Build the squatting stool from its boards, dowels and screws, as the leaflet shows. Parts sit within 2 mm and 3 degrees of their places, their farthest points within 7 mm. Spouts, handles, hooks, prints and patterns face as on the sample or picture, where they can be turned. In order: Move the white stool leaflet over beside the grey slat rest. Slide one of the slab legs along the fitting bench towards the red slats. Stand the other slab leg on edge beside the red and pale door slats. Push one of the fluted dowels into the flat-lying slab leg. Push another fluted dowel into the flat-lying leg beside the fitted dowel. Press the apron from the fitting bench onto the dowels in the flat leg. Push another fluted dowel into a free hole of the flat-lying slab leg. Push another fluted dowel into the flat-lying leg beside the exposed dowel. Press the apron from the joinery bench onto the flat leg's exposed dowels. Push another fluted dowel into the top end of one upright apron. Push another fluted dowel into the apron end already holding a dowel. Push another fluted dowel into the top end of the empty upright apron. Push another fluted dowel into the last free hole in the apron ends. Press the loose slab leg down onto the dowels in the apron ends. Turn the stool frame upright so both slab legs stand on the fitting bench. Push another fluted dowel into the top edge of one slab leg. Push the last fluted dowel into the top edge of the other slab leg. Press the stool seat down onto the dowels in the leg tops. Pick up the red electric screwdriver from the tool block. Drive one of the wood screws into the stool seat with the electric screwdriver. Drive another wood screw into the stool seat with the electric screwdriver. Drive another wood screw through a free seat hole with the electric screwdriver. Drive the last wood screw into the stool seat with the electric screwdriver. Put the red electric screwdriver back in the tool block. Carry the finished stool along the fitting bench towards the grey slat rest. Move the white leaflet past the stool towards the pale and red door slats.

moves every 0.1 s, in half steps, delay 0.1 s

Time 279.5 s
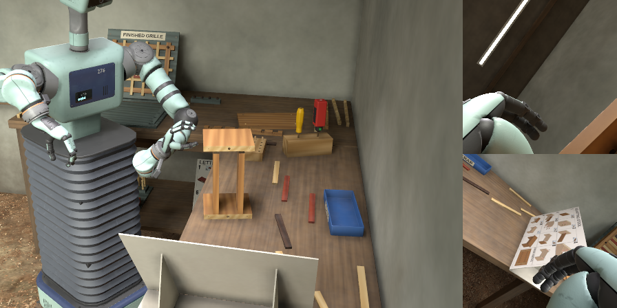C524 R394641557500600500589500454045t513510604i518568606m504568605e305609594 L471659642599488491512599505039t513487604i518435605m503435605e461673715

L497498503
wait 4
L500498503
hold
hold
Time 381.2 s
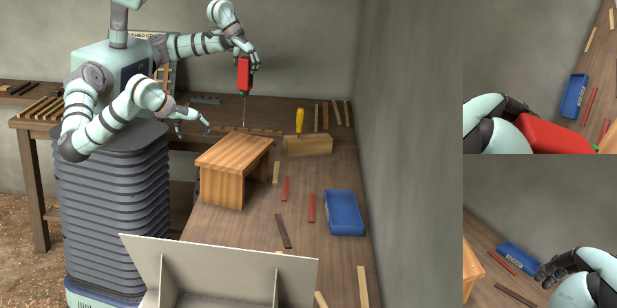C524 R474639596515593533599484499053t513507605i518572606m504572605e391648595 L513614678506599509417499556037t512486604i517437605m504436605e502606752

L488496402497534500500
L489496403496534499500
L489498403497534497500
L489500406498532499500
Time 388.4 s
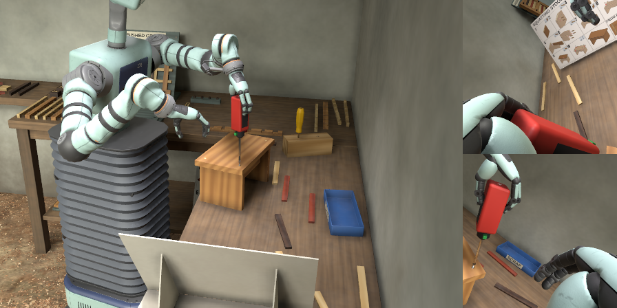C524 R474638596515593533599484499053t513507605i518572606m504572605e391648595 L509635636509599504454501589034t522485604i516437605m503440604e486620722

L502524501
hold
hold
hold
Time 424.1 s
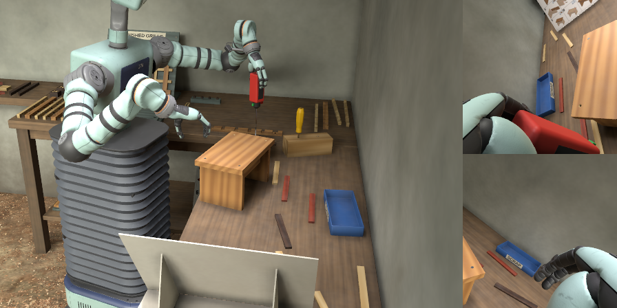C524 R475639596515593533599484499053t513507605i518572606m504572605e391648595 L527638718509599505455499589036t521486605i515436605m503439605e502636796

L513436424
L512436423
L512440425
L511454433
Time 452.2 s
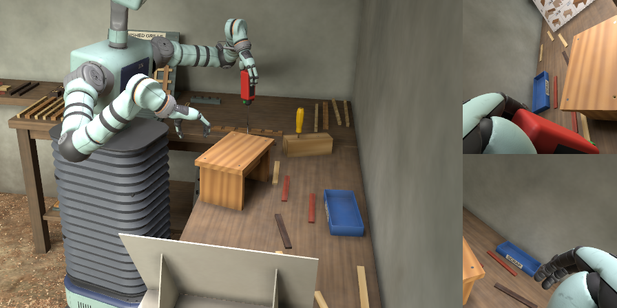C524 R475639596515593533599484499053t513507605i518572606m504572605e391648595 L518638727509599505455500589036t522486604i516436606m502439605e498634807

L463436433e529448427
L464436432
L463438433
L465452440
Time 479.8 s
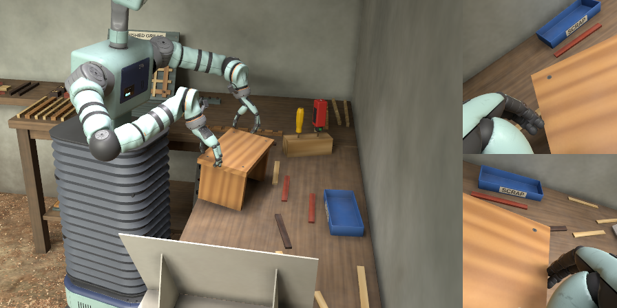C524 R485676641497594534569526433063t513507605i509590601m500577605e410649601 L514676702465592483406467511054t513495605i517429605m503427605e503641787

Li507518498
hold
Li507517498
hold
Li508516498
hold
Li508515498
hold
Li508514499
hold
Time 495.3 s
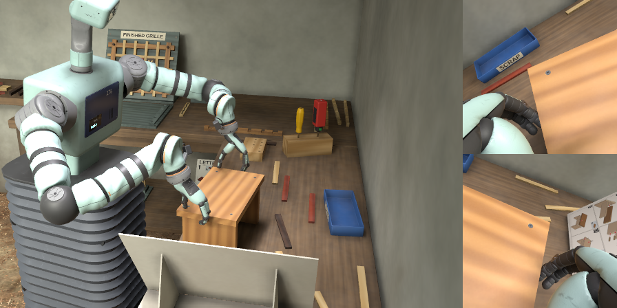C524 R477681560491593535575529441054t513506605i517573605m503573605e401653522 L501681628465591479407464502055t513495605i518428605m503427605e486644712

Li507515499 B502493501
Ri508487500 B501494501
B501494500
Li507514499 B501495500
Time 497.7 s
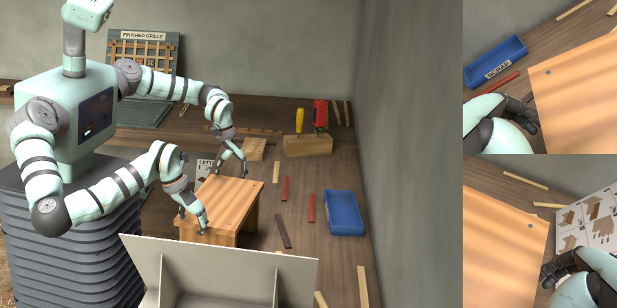C524 R476681547491593534576529442054t513506605i518572606m503573605e400653508 L500681615465591479407464501055t513495605i518427605m503427605e483644699

B502490501
B503490501
Ri508487499 Li507515498 B503490501
B502490500
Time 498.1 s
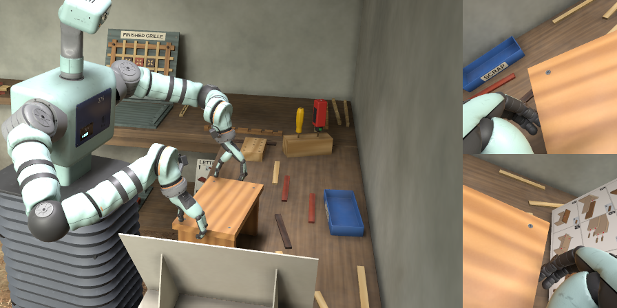C524 R475681543491593534576529442054t513506605i518572606m503573605e400653503 L499681611465591478407464500055t513495605i518427605m503427605e483644695

Ri508488499 B502490500
B502491501
Li507516499 B502491501
B502492501
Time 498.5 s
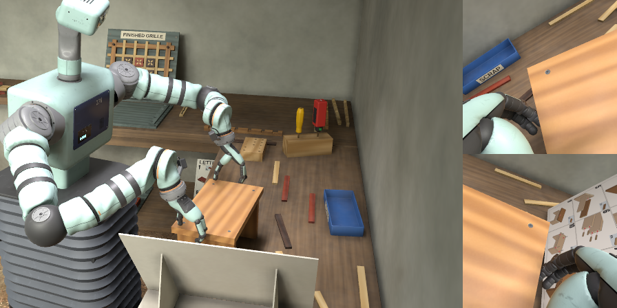C524 R475681538491593534576529442054t513506605i518573605m503573605e400653499 L499681606465591478407464500055t513495605i518426605m503427605e482644690

B502493501
Li507517500 B501493501
B501494501
Ri507487499 B501495500
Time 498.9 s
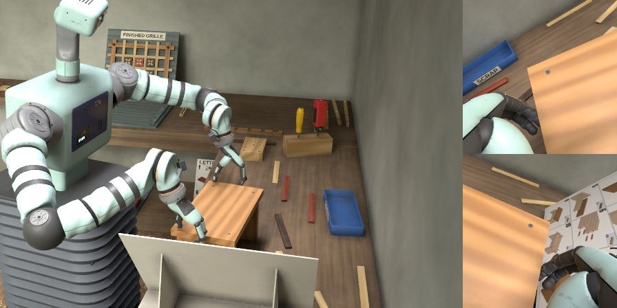C524 R475681536491593534576529442054t513506605i518573605m503573605e399653496 L498681604465591478407464500055t513495605i518427605m503427605e481644687

B501496500
B501497500
B501498500
hold
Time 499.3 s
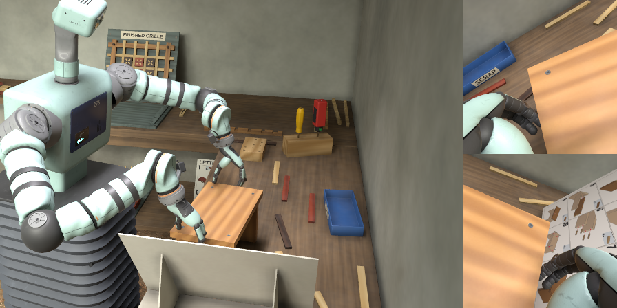C524 R475681534491593534576529442054t513506605i518573605m503573605e399653494 L498681602465591478407464500055t513495605i518427605m503427605e481644685

hold
hold
R498492509 L487492494
R494488500504490495500 L486486501493510502500
R494474495505490494500 L489472504
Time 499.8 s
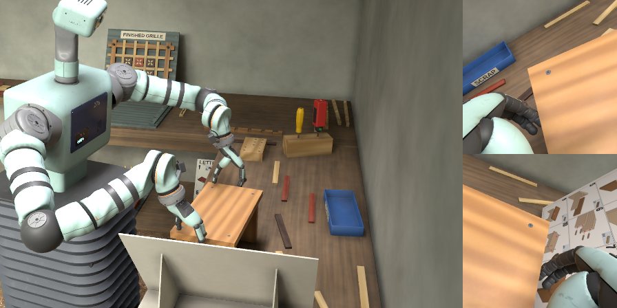C524 R475681533490593535577529443054t513506605i519573605m503573605e399653493 L498681602465591478407464500055t513495605i519428606m503427605e481644686

R492460493 L491458508i505512499
R493458496i505489500 L493458508i503508499
R494464500i503492500 L495466503496504499500i502505499
R497474503i502495500 L497476500i501502499
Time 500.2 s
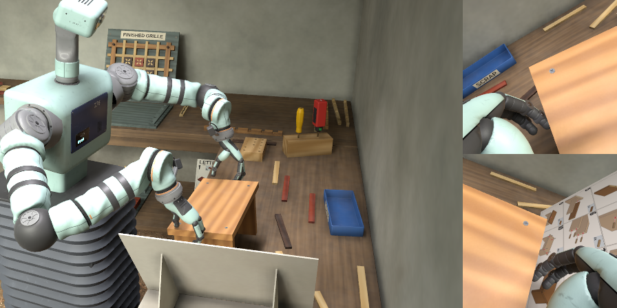C524 R474676530491593536579529445051t513506605i523566605m503573605e397650491 L497676604463590478407463503050t513495605i524437606m503427605e481641688

Ri500496500 Li501500499
Ri496508500 Li498494500
Ri495510500 Li495490501
Ri495510500 Li494491501
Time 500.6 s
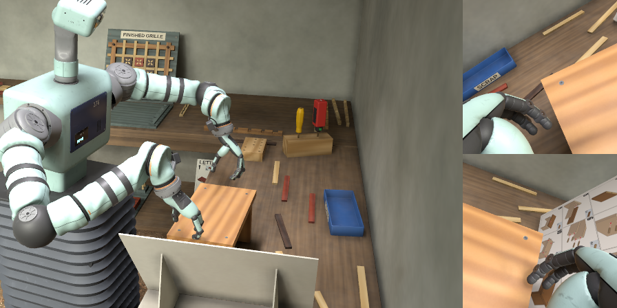C524 R473673531491593536580528447049t513506605i524563606m503573605e397649491 L497673604463590477407463505050t513495605i524437605m503427605e481639688

Li496494500
R497490503i497503500 L499490504
R499478502 L502480507501498498500
R502460494500504503500t500504500i499495500m500495500 L512470523i499500500
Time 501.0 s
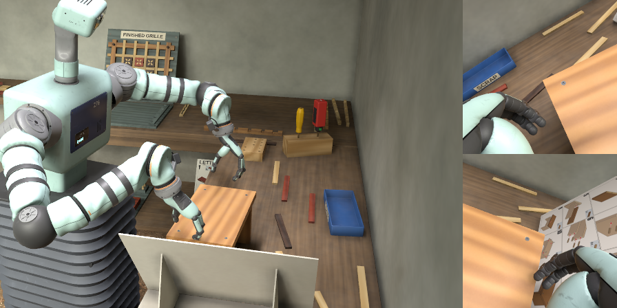C524 R474673531491593536580528447054t513506605i519572606m503573605e397649491 L497673604463590477407463505055t513495605i518428606m503427605e482639689

R507440480500510506500i500490500e522458496 L523464547501498498500
R510426467501518508500t500504500i500494500m500495500 L532466570
R513418458502524507500t500504500i500496500m500495500 L539474587502498501500e477488560
R514414451502528507500t500504500i500498500m500495500 L542478592e472492563
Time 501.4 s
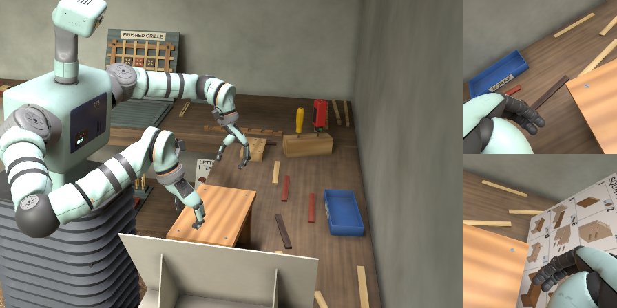C524 R475662526490592538574532441045t513509605i518565606m503568605e401639489 L502666613465591477407464503055t513495605i518427606m503427605e480634696

R512414450503528508500t500504500 L542478592e470488559
R513418448503530508500t500500499m500499500 L542478592501500498500e471488552
R515426444503532508500t500510498i500493498m500496499 L542478592501498498500e469484550
R514438441503532508500t500502500i500499500m500499500 L542478592e472486542
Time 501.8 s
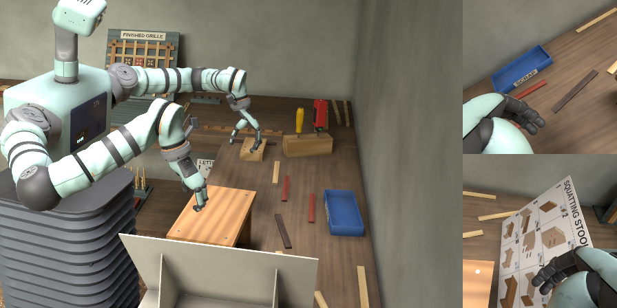C524 R479643515493591542557538427038t513513605i518564606m503564605e403623489 L512662634464591477407464503055t513495605i517427606m503427605e473631710

R516452439503534508500t500508499i500495499m500497499 L542476592e474486536
R514470441503534508500t500498501i500503501m500502501 L539478592503500500500e478488528
R514486441502532510500 L540478591
R514500441502532510500 L540478591501498498500
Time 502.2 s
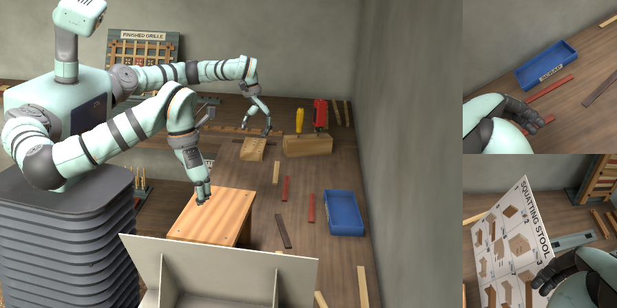C524 R483633502498588547534544417029t513519604i518560605m503561605e407614491 L522658655464591477407464502055t513495605i517427606m503427605e466628719

R516516442503534508500t500498500 L540478591
R514530441503534508500 L539480587
R516540439502532510500 L535480581503500500500
R516546442501532508500 L529484565
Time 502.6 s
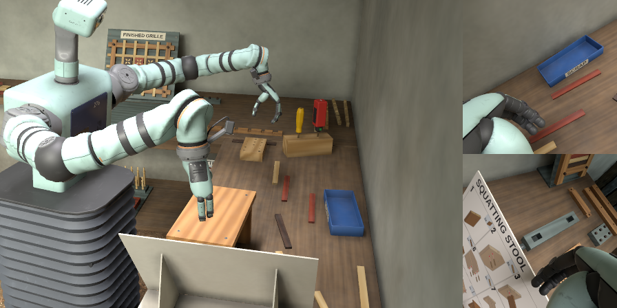C524 R487636488504587550508549413035t513516604i518563606m503563606e413612494 L531653675465591477407464501055t513495605i517427606m503427605e463625723

R513544448502530507500 L519488543
R509534460500522506500 L507492522
R504522474499514504500 L499494507
R501514487499508502500
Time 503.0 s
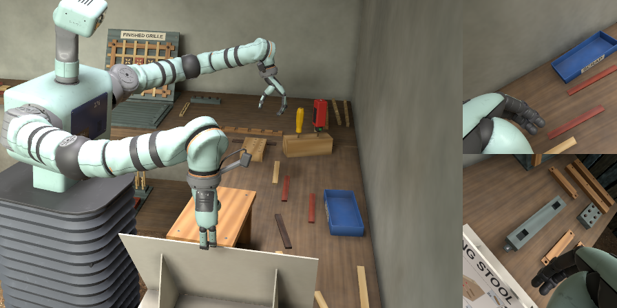C524 R491644477509586550487551415035t513515604i518563606m503564606e421613500 L536651686464591478407464501055t513495605i517427606m503427605e463624722

hold
R496500502
R496498502500500500500
hold
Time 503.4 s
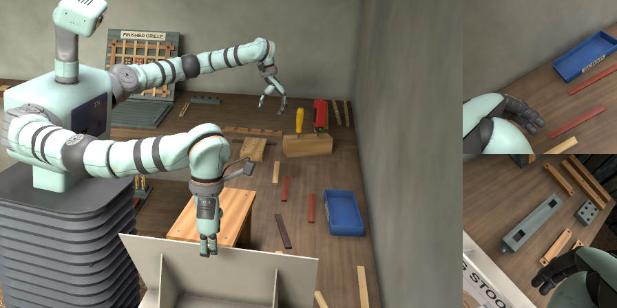C524 R492646475510586549483551415035t513515604i518563606m503564606e423613502 L536651686465591478407464501055t513495605i517427606m503427605e463624723

R496498502
hold
hold
R493498502
R492498501 L497496497
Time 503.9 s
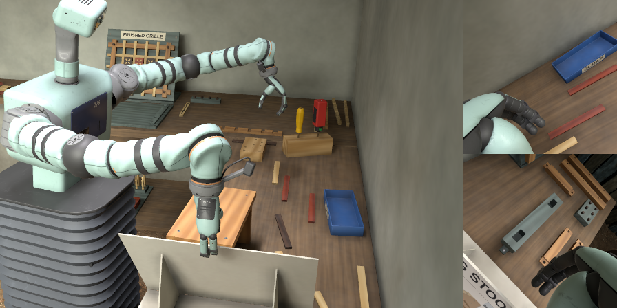C524 R492647475510586550483551415035t513515604i518563606m503564606e423613502 L536651686465591478407464501055t513495605i517427606m503427605e463624723

hold
hold
R496498502
hold
R498506506
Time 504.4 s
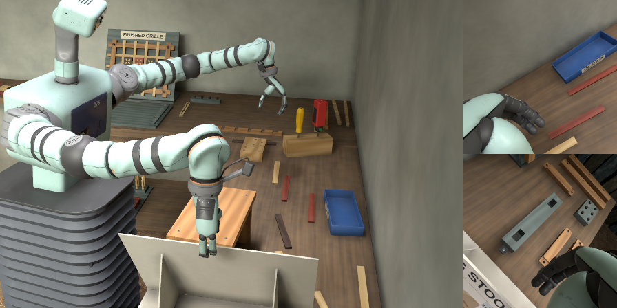C524 R491647475510586550483551415035t513515604i518563606m503564606e422613501 L536651685465591478407464501055t513495605i517427606m503427605e463624722

R501516511500502500500
R504528517
R506538524 L497496500
R503538524
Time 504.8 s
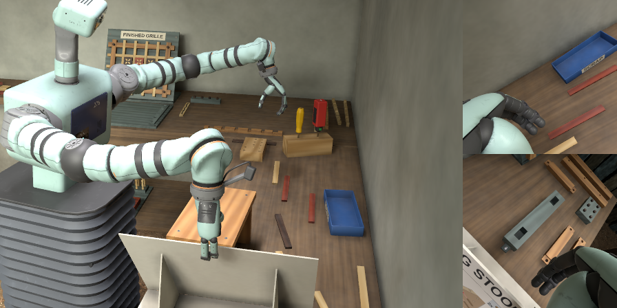C524 R492651477511586549482550416035t513515604i518563606m503564606e422616501 L536651686465591478407464501055t513495605i517427606m503427605e463624722

R501532520
R500524516
R499516513
R496508507
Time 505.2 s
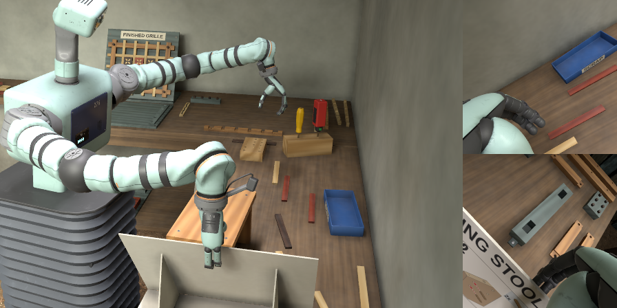C524 R494659482511586549482550415035t513515604i518563606m503564606e421621500 L536651686465591478407464501055t513495605i517427606m503427605e463624722

hold
hold
Rt500503500i500496499m500496499
Rt500505500i500494499m500494499
Rt500505500i500494500m500494500
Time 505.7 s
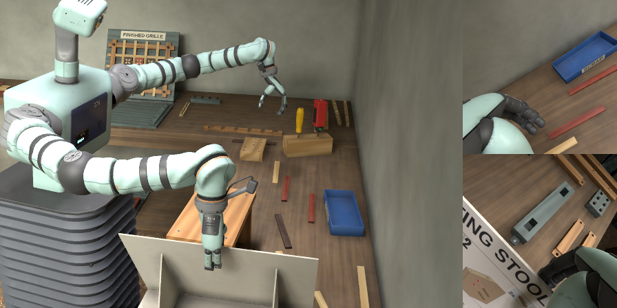C524 R494660483511586549482551416034t513516604i518562606m503563606e421622499 L536651686465591478407464501055t513495605i517427606m503427605e463624722

Rt500504500m500495500
R497498500t500504500i500496500m500495500
Rt500504500i500495500m500495500
Rt500504500i500495500m500495500
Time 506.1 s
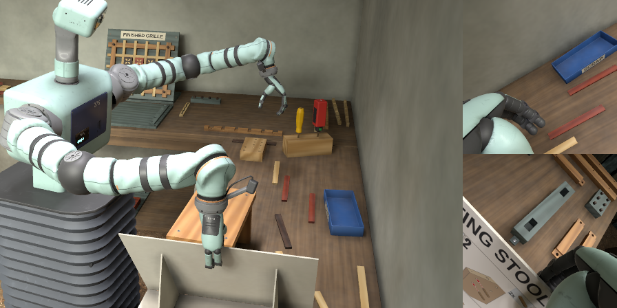C524 R494660483511586549482551416022t513521604i518556605m503556605e421622499 L536651686465591478407464501055t513495605i517427606m503427605e463624722

Rt500504500i500495500m500495500
Rt500504500i500495500m500495500
Rt500504500i500495500m500495500
Rt500505500i500495500m500495500
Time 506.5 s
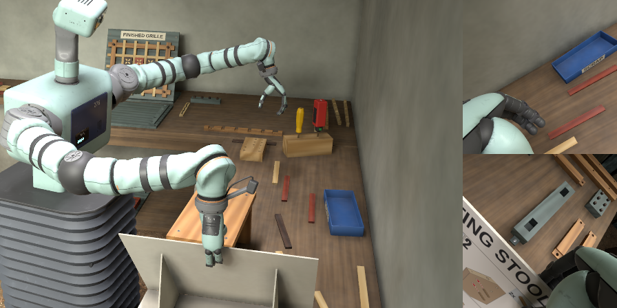C524 R494660483511586549482551416011t513526604i518550605m503550605e421622499 L536651686465591478407464501055t513495605i517427606m503427605e463624722

Rt500505500i500494500m500495500
Rt500505500i500495500m500495500
Rt500505500
Rt500508497i500494497m500498498
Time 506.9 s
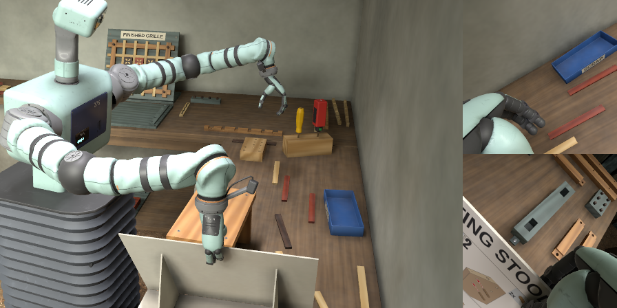C524 R494660483511586549482551416001t513530605i518544606m503544606e421622499 L536651686465591478407464501055t513495605i517427606m503427605e463624722

Rt502522490i499485493m501493496
Rt505533480i498477487m501489493
Rt505535478i498476485m501488492
Ri499474485m501487492
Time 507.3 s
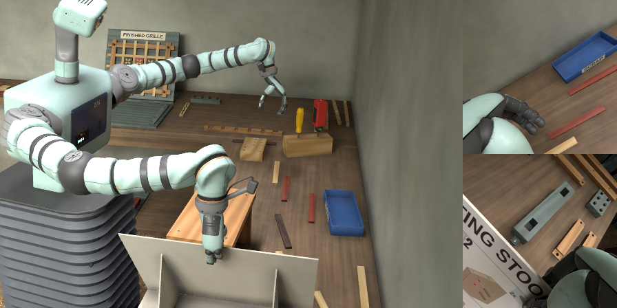C524 R494660483511586549482551416000t513533604i516543605m504543605e421622499 L536651686465591478407464501055t513495605i517427606m503427605e463624722

hold
hold
hold
R497494500
hold
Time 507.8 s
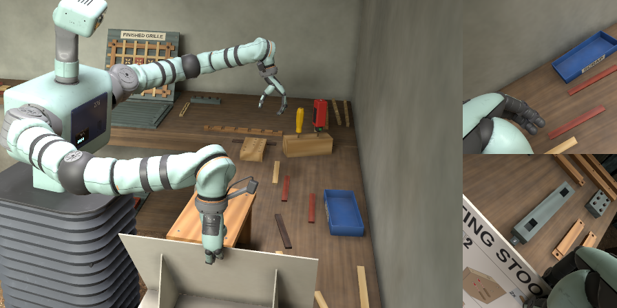C524 R494660483511586549482550415000t513533604i518542605m503543605e421622499 L536651686465591478407464501055t513495605i517427606m503427605e463624722

hold
hold
R496484499
R494468500502500501500
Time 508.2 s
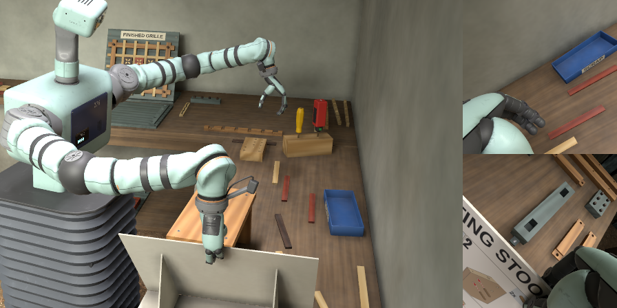C524 R494660482511586549482550415000t513533604i518542605m503543605e421621500 L536651686465591478407464501055t513495605i517427606m503427605e463624722

R490452502
R485438502
R469426505
R455426509
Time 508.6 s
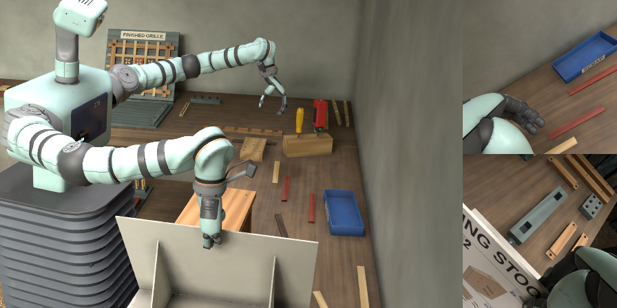C524 R492649483510586550482551416000t513533604i518542605m503543605e421617500 L536651686465591478407464501055t513495605i517427606m503427605e463624722

R459442507
R473462503
R486482501
Re500492503
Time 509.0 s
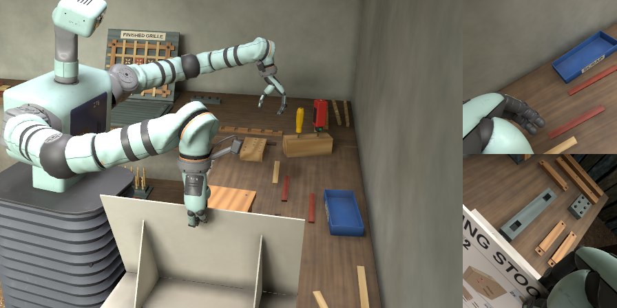C524 R485639484510586549482550416000t513533604i518542605m503542604e414610495 L536651686465591478407464501055t513495605i517427606m503427605e463624722

hold
hold
R493484505498498499500
R492468509496492499500
